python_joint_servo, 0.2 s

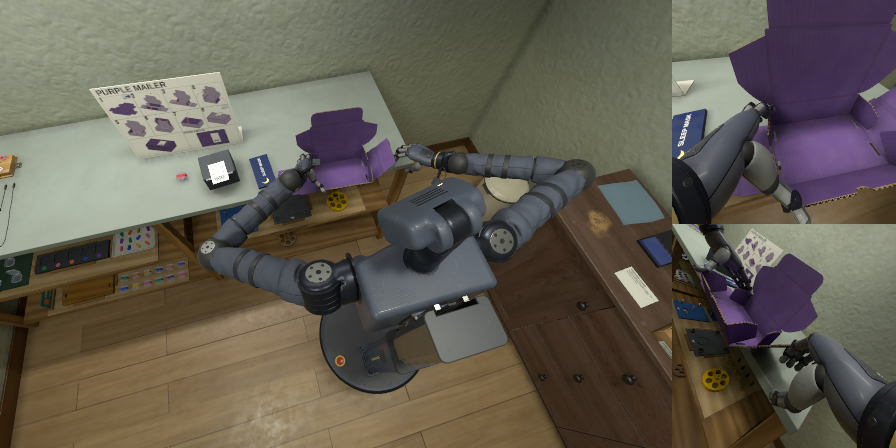R joints 112 73 -134 125 20 -12 67, 503 -202 870, 34 28 -90, 70 57 44, 44, tips 15 17 124, 20 76 125, 4 76 125, -12 77 121, -27 79 109. L joints 64 55 -73 114 53 -48 81, 550 116 853, 1 -58 -82, -100 -5 3, 96, tips 16 37 106, 22 -130 107, 4 -131 108, -13 -131 105, -31 -125 83. Torso joints 589. Base. Camera -113 254 1810, 42 -14 -90, -27 -96 2
right.servo_j([1.957, 1.269, -2.334, 2.174, 0.357, -0.202, 1.162])
right.gripper.move(0.044)
right.move_thumb(0.015, 0.017, 0.124)
right.move_index(0.020, 0.076, 0.125)
right.move_middle(0.004, 0.076, 0.125)
right.move_ring(-0.012, 0.077, 0.121)
right.move_little(-0.027, 0.079, 0.109)
left.servo_j([1.116, 0.957, -1.279, 1.990, 0.921, -0.832, 1.408])
left.gripper.move(0.096)
left.move_thumb(0.016, 0.037, 0.106)
left.move_index(0.022, -0.130, 0.107)
left.move_middle(0.004, -0.131, 0.108)
left.move_ring(-0.013, -0.131, 0.105)
left.move_little(-0.031, -0.125, 0.083)
torso.move(0.589)
base.move(0.000, 0.000, 0.000)

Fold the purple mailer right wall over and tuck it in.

right.move_index(0.021, 0.076, 0.126)
left.servo_j([1.118, 0.956, -1.280, 1.987, 0.929, -0.833, 1.405])
left.move_index(0.019, -0.130, 0.107)
left.move_middle(0.005, -0.128, 0.109)
